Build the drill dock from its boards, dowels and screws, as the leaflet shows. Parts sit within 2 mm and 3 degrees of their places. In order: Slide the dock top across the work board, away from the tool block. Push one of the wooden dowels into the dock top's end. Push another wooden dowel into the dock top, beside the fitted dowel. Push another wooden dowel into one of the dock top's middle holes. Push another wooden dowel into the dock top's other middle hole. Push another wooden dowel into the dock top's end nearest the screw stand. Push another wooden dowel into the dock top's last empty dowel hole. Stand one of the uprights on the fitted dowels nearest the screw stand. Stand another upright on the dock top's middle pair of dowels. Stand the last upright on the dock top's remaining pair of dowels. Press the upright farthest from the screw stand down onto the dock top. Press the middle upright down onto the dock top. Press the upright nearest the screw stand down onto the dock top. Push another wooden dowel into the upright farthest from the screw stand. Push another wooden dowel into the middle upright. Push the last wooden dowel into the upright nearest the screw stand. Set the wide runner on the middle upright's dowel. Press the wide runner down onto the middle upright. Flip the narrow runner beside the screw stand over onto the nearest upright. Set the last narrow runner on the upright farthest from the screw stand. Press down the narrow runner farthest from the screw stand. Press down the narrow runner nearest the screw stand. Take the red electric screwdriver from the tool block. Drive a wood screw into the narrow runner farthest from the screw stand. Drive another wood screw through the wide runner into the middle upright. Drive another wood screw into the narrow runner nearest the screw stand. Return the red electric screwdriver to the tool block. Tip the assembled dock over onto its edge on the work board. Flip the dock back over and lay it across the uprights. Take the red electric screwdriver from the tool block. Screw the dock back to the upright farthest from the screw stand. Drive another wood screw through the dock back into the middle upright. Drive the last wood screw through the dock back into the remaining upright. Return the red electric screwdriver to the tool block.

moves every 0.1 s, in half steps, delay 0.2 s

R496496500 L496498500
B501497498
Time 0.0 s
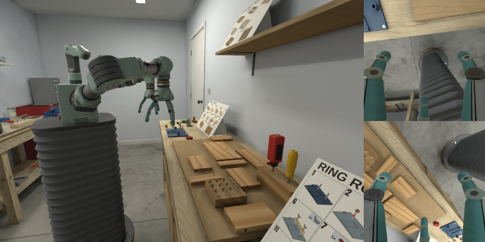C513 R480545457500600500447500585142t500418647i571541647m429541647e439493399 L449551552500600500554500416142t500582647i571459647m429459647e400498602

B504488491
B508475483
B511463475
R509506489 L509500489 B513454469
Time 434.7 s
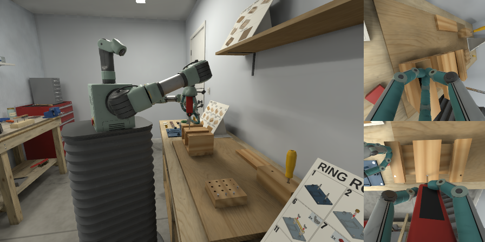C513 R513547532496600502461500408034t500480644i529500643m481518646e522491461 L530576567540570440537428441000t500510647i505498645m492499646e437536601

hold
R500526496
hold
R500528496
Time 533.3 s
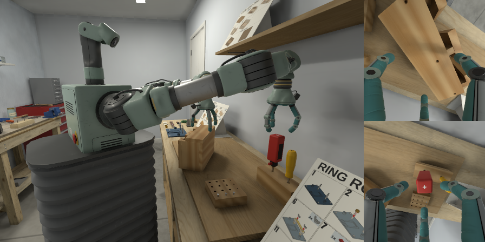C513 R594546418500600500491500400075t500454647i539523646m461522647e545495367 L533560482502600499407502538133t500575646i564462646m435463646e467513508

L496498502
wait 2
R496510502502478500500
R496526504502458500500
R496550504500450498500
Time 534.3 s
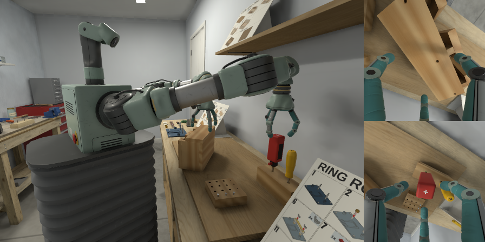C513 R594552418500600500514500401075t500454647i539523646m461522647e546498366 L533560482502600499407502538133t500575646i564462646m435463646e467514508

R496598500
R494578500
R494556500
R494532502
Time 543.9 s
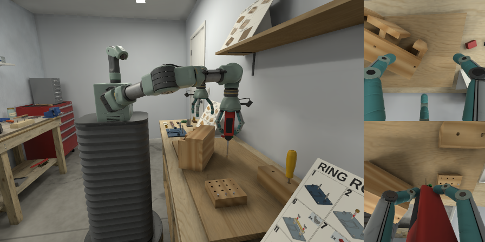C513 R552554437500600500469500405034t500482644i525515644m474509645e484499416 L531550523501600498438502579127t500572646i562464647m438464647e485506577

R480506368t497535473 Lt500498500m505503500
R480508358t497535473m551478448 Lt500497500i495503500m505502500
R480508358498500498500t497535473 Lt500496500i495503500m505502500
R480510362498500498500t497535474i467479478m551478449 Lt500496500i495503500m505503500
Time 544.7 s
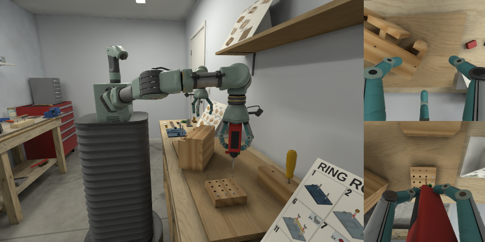C513 R548558400502600500468501405034t500482644i525515644m474510645e475504405 L531550523501600498438502579104t500563646i550471646m449471646e485506577

R494504496t497535474 Lt500496500i495503500m505503500
Rt497535474 Lt500496500i495503500m505503500
Rt497535474 Lt500495500i495503500m504503500
Rt497535474 Lt500495500i496503500m504503500
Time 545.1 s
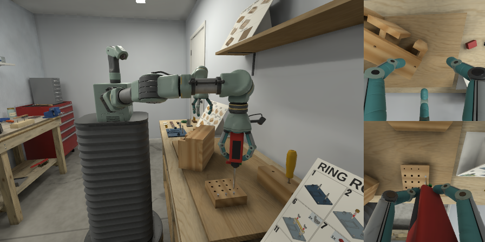C513 R547563393502600500468501405034t500482644i525514644m474510645e475506404 L531550523501600498439502579092t500558646i545474646m455474646e485506578

Rt497535474 Lt500496500i496503500m504503500
Rt497535474m551477447 Lt500495500i496502500m504502500
R496492504t497535474 Lt500495500i496502500m504502500
Rt497535474 Lt500495500i496502500m504502500
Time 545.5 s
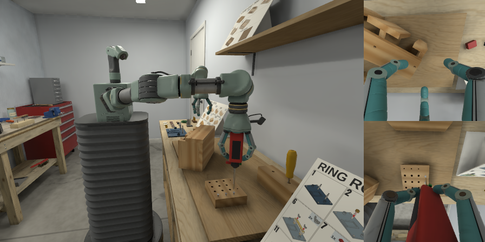C513 R547563393502600500468500405034t500482644i525514644m474510645e475506404 L531550523501600498438502579080t500552646i539478646m460477646e485506577

Rt497535474 Lt500495500i496502500m504502500
Rt497535474 Lt500495500i496502500m504502500
Rt497535474 Lt500495500i496502500m504502500
Rt497535474 Lt500495500i496502500m504502500
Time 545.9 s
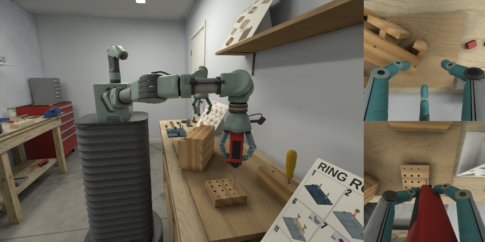C513 R547563393502600500468500405034t500482644i525514644m474510645e475506404 L531550523501600498439502579069t500546646i535480646m465480646e485506577

Rt497535474i466480478 Lt500495500i496502500m504502500
Rt497535474 Lt500495500i496502500m504502500
Rt497535474 Lt500495500i496502500m504502500
R498496506t497535474 Lt500495500i496502500m504502500
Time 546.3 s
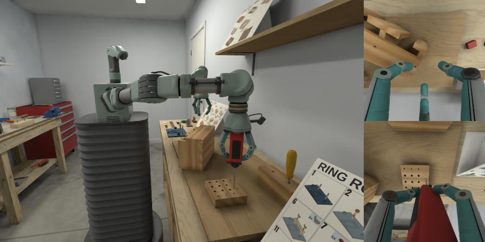C513 R547563393502600500468500405034t500482644i525514644m474510645e475506404 L531550523501600498438502579058t500540647i530482646m469482647e485506577

R501496508t497535474 Lt500495500i496502500m504502500
Rt497535474 Lt500495500i496502500m504503500
Rt497535474 Lt500495500i496503500m504503500
Rt497535474 Lt500495500i496503500m504502500
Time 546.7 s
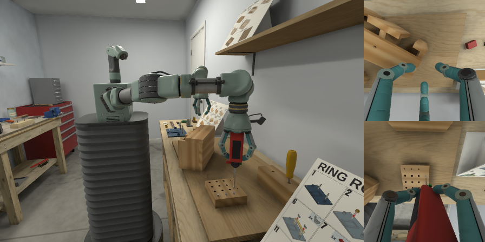C513 R547563393502600500468500405034t500482644i525514644m474510645e475506404 L531550523501600498438502579047t500534646i526485646m474485646e485506577

Rt497535474 Lt500495500i496503500m504502500
Rt497535474 Lt500495500i496502500m504502500
Rt497535474m551478447 Lt500495500i496502500m504502500
Rt497535474 Lt500495500i496502500m504502500
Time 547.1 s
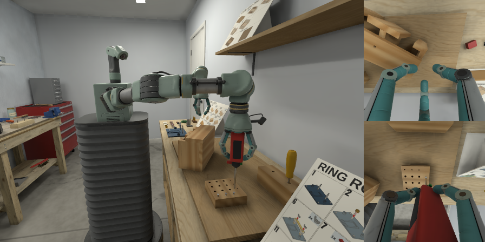C513 R548563394502600500468500405034t500482644i525514644m474510645e476506404 L531550523501600498438502579035t500527646i521488646m478487647e485506577

R496496504t497535474 Lt500495500i496502500m504503500
R496502504t497535474 Lt500495500i496502500m504503500
R496510502t497535474 Lt500495500i496502500m504503500
R496516502502500500500t497535474 Lt500495500i496503500m504502500
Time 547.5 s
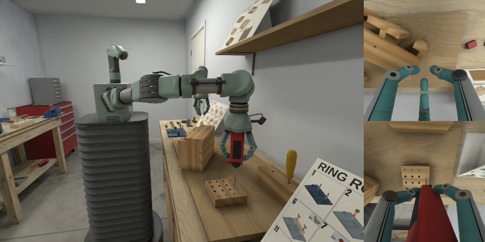C513 R548563394502600500468500405034t500482644i525514644m474510645e476506404 L531550523501600498439502579024t500521646i517490647m483490647e485506577

R496518502t497535474 Lt500495500i496503500m505502500
Rt497535474 Lt500495500i496503500m505502500
Rt497535474 Lt500495500i495502500m505503500
Rt497535475i466480479 Lt500495500i495502500m505503500
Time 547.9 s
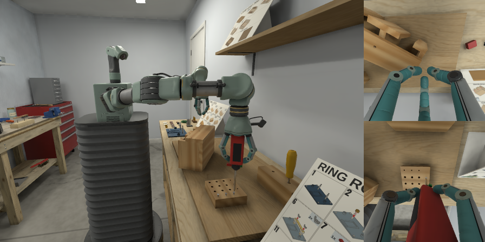C513 R548566394502600501468501405034t500482644i525514644m474510645e476508404 L531550523501600498438502579012t500514647i512493647m488493647e485506577

Rt497535474 Lt500495500i495503500m505503500
Rt497534474 Lt500495500i495503500m505503500
Rt497534474 Lt500496498i495503497m506503497
R496486502t497534474 Lt500495498i493504496m507504496
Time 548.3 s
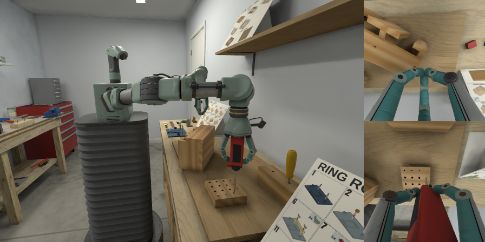C513 R548567394502600501468501405034t500482644i525514644m474510645e476508404 L531550523501600498439502579001t500509647i507496647m493496647e485506577

R496470502t497534475m550478448 Li493504496m507504496
R496446502t497534475m550477447 Lt500495498
R496428504t497534475
R494428506t497534474
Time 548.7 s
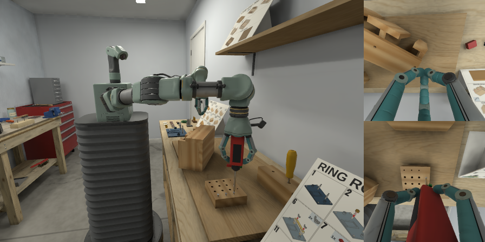C513 R548566394502600501468501405034t500482644i525514644m474510645e476508404 L531550523501600498439502579000t500507647i506496647m494496648e485506577

R494440506t497534474
R494460504t497534474m550477446
Rt497534474
Rt497534475
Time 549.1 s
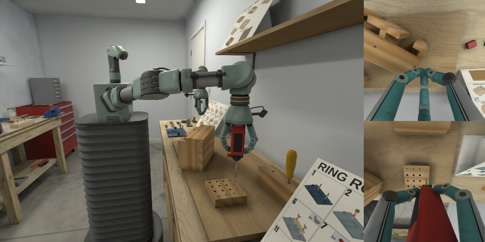C513 R548556394502600501468501405034t500482644i525514644m474510645e477503406 L531550523501600498438502579000t500507647i506496647m494496648e485506578

Rt497534475m550478447
Rt497534475
Rt497534475i466481479
Rt497534475
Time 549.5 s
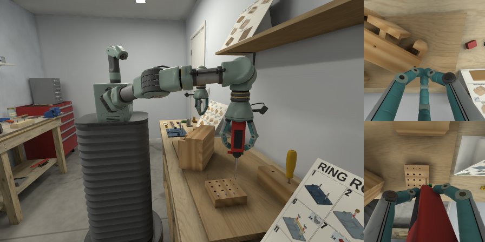C513 R548554394502600501468501405034t500482644i526514644m474510645e477502407 L531550523501600498439502579000t500507647i506496647m494496648e485506577

Rt497534475 Li494504497
R494494504t497534475
Rt497534475 Lm506504496
Rt497534475
Rt497534475 Li494504496
Rt497534475
Rt497534475
Rt497534475
R496502504t497534475
R496518504498500500500t497534475 Lt500496498
R496534504t497534475
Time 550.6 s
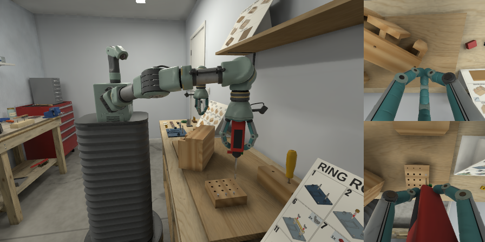C513 R548554394502600501468501405034t500482644i525514644m474510645e477502407 L531550523501600498439502579000t500507647i506496647m494496647e485506577

R496544502t497534475m550478446 Li494503497
R496540502t497534475
R494524502t497534475
R494508504t497534475m550478447
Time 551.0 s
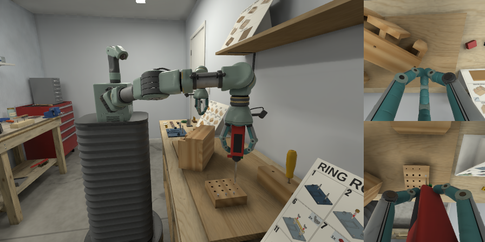C513 R548559394502600500468501405034t500482644i526514644m474510645e477504406 L531550523501600498438502579000t500508647i506496647m494496647e485506577

Rt497534475 Li495503497
Rt497534475
Rt497534475m550478446
R496496504t497534475 Lm506503497
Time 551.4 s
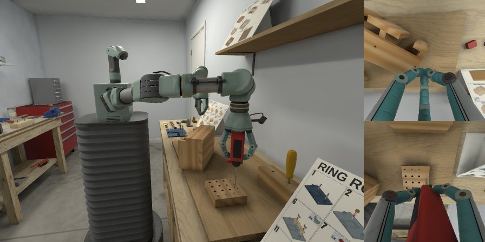C513 R548563394502600500468501405034t500482644i526514644m474510645e476506405 L531550523501600498439502579000t500507647i506496647m494496647e485506577

R496502504t497534475
R494508504t497534475m550478447
R494512506t497534475
R494514504t497534475m550478446
R496514504t497534475
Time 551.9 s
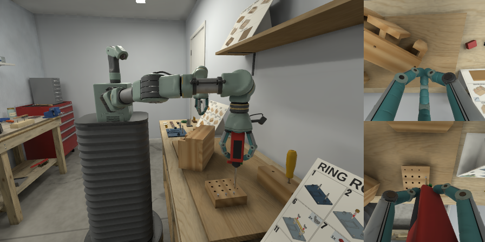C513 R548564394502600500468501405034t500482644i526514644m474510645e476507405 L531550523501600498438502579000t500507647i507496647m494496647e485506577

R496512502t497534475
R496508504t497534475
Rt497534475 Lm505503497
Rt497534475m549478448
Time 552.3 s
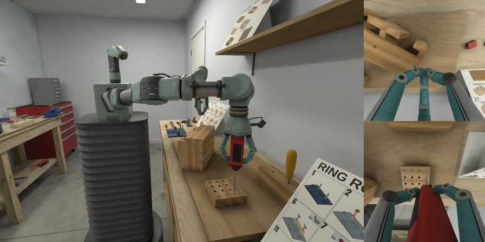C513 R548567394502600500468501405034t500482644i526514644m474510645e476508404 L531550523501600498439502579000t500507647i507496647m494496647e485506577

R496500502t497534475
Rt497534475m550478447
R496498502t497534475
R496486502t497534475
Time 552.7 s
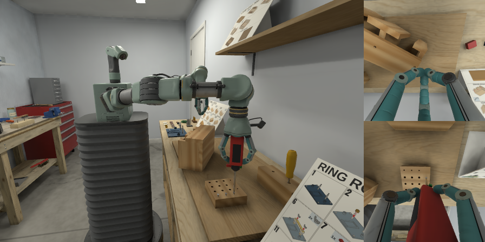C513 R548567394502600500468500405034t500482644i525515644m474510645e476508404 L531550523501600498439502579000t500507647i507496647m494496647e485506577

R494466502t497534475i465481479
R494444504500500498500t497534475m550478446
R494428504t497534475
R496428506t497534475
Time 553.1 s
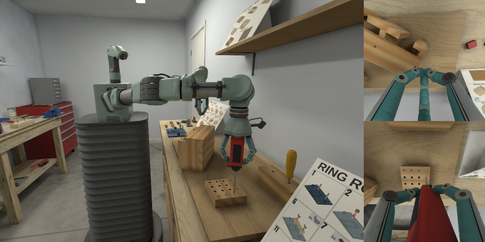C513 R548566394501600500468501405034t500482644i526515644m474510645e476508404 L531550523501600498439502579000t500507647i507496647m494496647e485506577

R496440504t497534476m550478447
R496460504t497534475
Rt497534475i465482479m550478446
Rt497534476 Lt500497498
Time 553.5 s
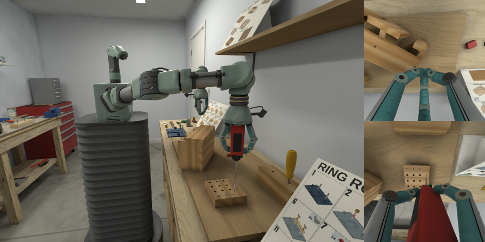C513 R548556394502600500468501405034t500482644i526515644m474510645e476503406 L531550523501600498438502579000t500507647i507496647m494496647e485506578

Rt497534475
Rt497534475
Rt497534476
R493486510500502500500t497533476 L492500503500514494500t500496498m505503497
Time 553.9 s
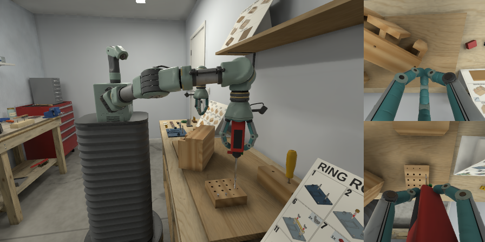C513 R548554394502600500468501405034t500482644i526515644m474510645e476502406 L531550523501600498439502579000t500508647i506496647m494496647e485506577

R492470523500508500500t497533475 L484504501501542484500
R491446541500516500500t497534475 L478510500500572474500
R489416565500524500500t497533476 L472512500502592468500
R488396583500530500500t497533476 L470514500502598466500
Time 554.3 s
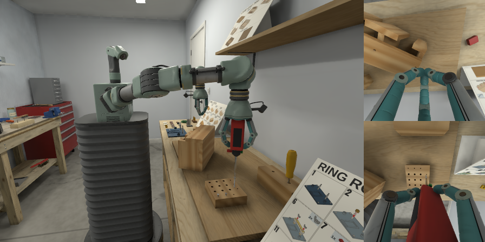C513 R548552395502600500466501406034t500482644i526515644m474510645e476501406 L530551523506600498448504585000t500508647i506496647m494496647e485506579

R487384593500534500500t497533476 L470514500506598466500
R485384595500538500500t497533476 L470514500508594467500
R485386597500540502500t497533476 L472514498510588467500
R484396603500546502500t497533476 L474514498512584467500
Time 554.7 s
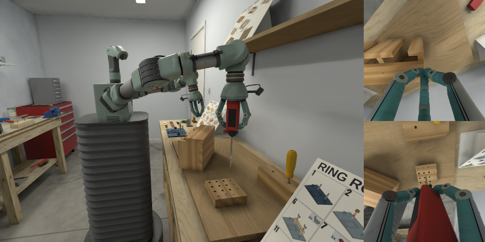C513 R547537408502600500451501413034t500482644i526515644m474510645e475494409 L527553523522597493500507600000t500508647i506496647m494496647e485509589

R484408609500550502500t497533476 L476512498514580467500
R483428617500558500500t497533476 L476514498517580465500
R483448623500566500500t497533476 L478520498519582461500
R482468631500572500500t497533476 L482526495519578463500
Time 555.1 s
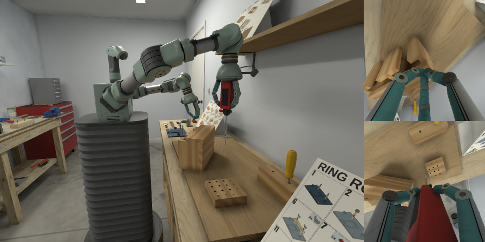C513 R545521424501600500430501428034t500482644i526515644m474510645e477484416 L523556522535593486546496589000t500508647i506496647m494496647e484511597

R484482639500580500500t497533476 L492534493514562469500
R484492643500584500500t497533476 L503536492510542479500
R483496647500588500500t497533476 L513538491505522488500
R481496647500588500500t497533476 L513532493
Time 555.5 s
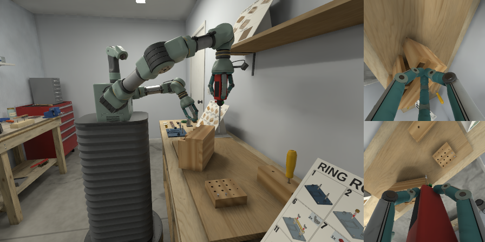C513 R544516445501600499408501461034t500482644i526515644m474510645e479480422 L522560521545586478575477562000t500508647i506496647m494496647e483513602

R481496647502588500500t497533476 L508520495
R481496647502586500500t497533476
R481496647500582500500t497533476
R479496649500578500500t497533476
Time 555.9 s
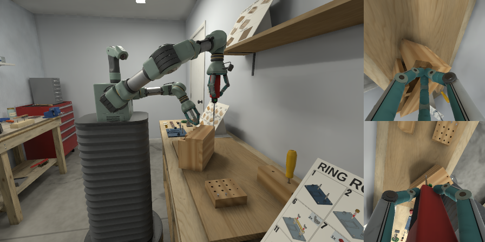C513 R542517468501600498400501509034t500482644i526515644m474510645e485480431 L524565519547585476578473557000t500508647i506496647m494496647e483517602

R481496649500572500500t497533476e542516605
R481496647500568498500t497533476e538516609
R481498645500564498500t497533476e532514617 Li496503497
R482506631500556498500t497533476
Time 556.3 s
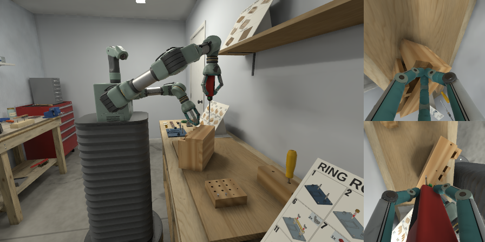C513 R540517492500600498413501549034t500482644i526515644m474510645e491481445 L524565519547585476578473557000t500508647i506496647m494496647e483517602

R484524603500542500500t497533476
R489532569500528500500t497533476
R493526536t497533476 Li495503497
Rt497533476
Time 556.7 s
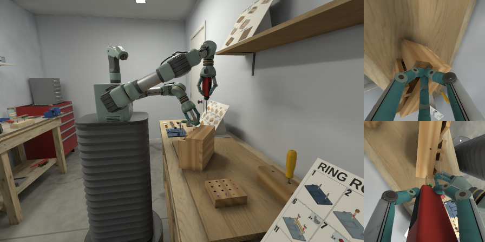C513 R539519512500600497431502572034t500482644i526515644m474510645e496483461 L524565519547585476578473557000t500508647i507496647m494496647e483517602

Rt497533476
Rt497533476
Rt497533476
Rt497533476
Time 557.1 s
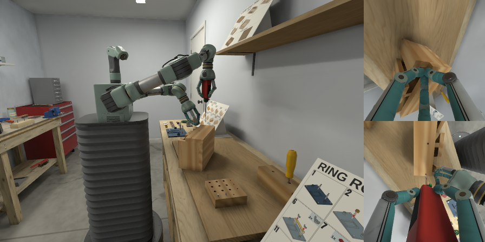C513 R538522515500600497434502575034t500482644i526515644m474510645e498486464 L524565519547585476578473557000t500508647i507496647m494496647e483517602

Rt497533476
Rt497533476 L498498500
R498496498t497533476
Rt497533476
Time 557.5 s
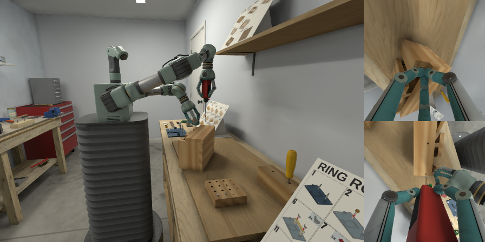C513 R538522515500600497434502575034t500482644i526515644m474510645e498486463 L524565519547585476578473557000t500508647i507496647m494496647e483517602

Rt497533476
R496496500t497533476
Rt497533476
Rt497533476
Rt497533476
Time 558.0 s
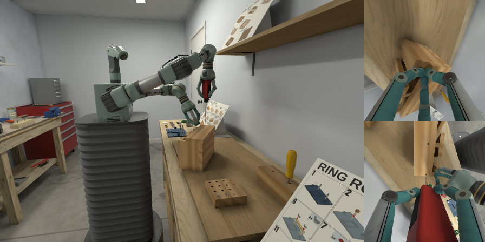C513 R539522514500600497434502575034t500482644i526515644m474510645e498486463 L524565519547585476578473557000t500508647i507496647m494496647e483517602

R496504500502500500500t497533476
R496512498t497533476
R498518498t497533476
R498518498502500500500t497533476
R498518500t497533476
R496516500t497533477
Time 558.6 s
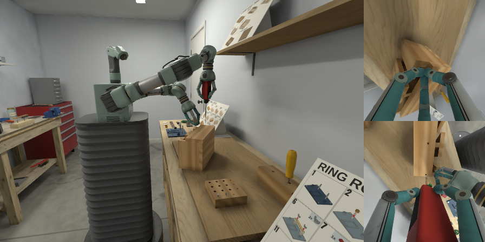C513 R539524514499600498434501575034t500482644i526515644m474510645e498488462 L524565519547585476578473557000t500508647i507496647m494496647e483517602

Rt497533477
Rt497533476
R496498502t497533476 Lm504503497
Rt497533476
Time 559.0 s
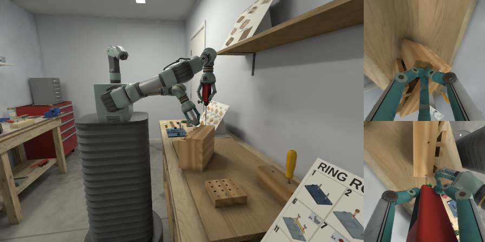C513 R539527514499600499434500575034t500482644i526515644m474510645e499490461 L524565519547585476578474557000t500508647i507496647m494496647e483517602

Rt497533476 Lt500497498
Rt497533477i465483480
R496500502t497533477 L498500500
R496508502t497533476 L498504500
R496518502t497533476 L498508498
R496524500t497533476 L498510496
R496526500t497533476 L498512496
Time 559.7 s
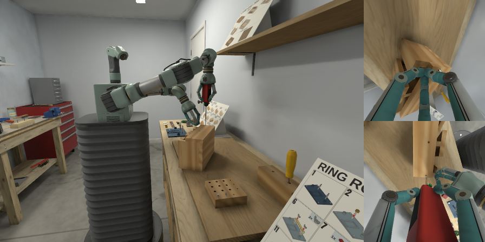C513 R539528514499600499434500575034t500482644i526515644m474510645e500491461 L524566519547585476578473557000t500508646i507497647m493497647e483518602

R496526500t497533476 L498512498
R496522500t497533476 L498512498
Rt497533476 L498512500t500496498
R498520502t497533476m549478447 L500512500
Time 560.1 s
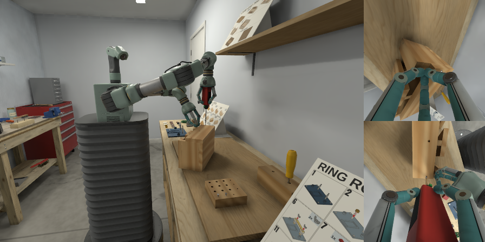C513 R539532514499600499434500575034t500482644i526515644m474510645e501494459 L524568518547585476578474557000t500508646i507497647m493497647e484519601

Rt497533476
Rt497533476
R500520500t500535473i459477468m548477457
R500520500
